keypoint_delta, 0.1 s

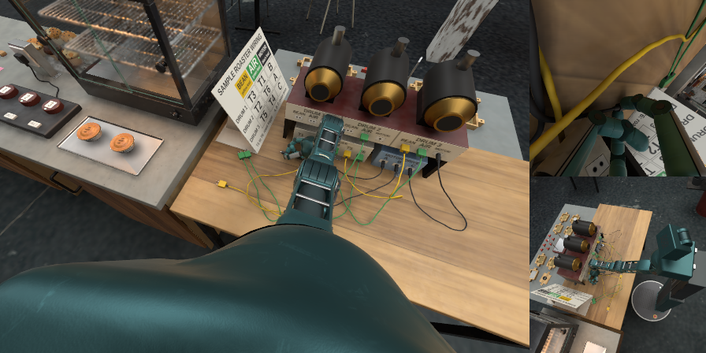R 97 731 522, -67 69 27, -64 -72 25, 21, tips 0 29 104, 12 7 149, -11 6 148. Base. Head 19 60. Camera 738, 0 87 50, 100 0 0

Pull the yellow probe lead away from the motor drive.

R500501500491488504510510496t500500500i486492490m514492490
